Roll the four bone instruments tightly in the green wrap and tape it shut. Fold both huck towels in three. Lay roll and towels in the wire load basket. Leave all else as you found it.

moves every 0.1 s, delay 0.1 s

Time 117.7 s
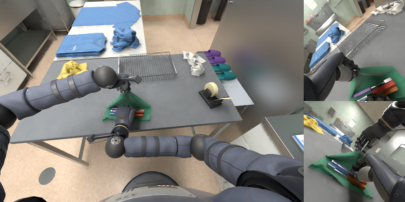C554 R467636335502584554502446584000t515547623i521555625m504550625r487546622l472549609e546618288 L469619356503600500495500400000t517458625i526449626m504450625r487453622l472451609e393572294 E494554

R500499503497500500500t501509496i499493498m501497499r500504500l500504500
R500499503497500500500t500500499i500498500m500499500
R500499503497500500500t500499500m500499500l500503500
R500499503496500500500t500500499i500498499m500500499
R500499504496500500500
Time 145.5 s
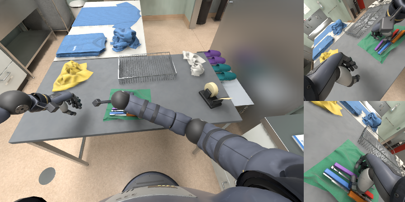C554 R464644350500600500487500599013t517527606i518566608m506544575r490540566l479539559e543609299 L412623331509600498476500403020t515471624i521436626m504436625r488435621l472433609e362556242 E494554

R501504505t501500501
R500504505e502496506
R500505505t501499502e502494508
R501505506e502494507
R501505507t501498503e501496504
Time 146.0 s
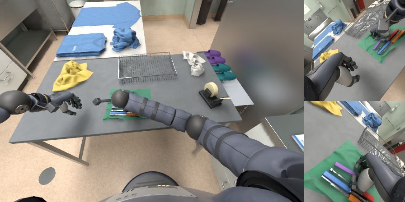C554 R463645353500600499487501599013t517528606i518566608m506544575r490540566l479539559e543606303 L412623331509600498476500403020t515471624i521436626m504436625r488435621l472433609e362556242 E494554

R500502506
R500501504t499500500
R500501504t500500499
hold
R500501503t500501499
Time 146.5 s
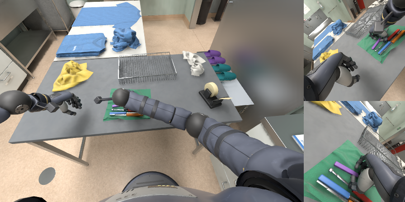C554 R463646355500600499487501599013t517527607i518566608m506544575r490540566l479539559e543605304 L412623331509600498476500403020t515471624i521436626m504436625r488435621l472433609e362556242 E494554

hold
hold
hold
hold
R500501500501497500500
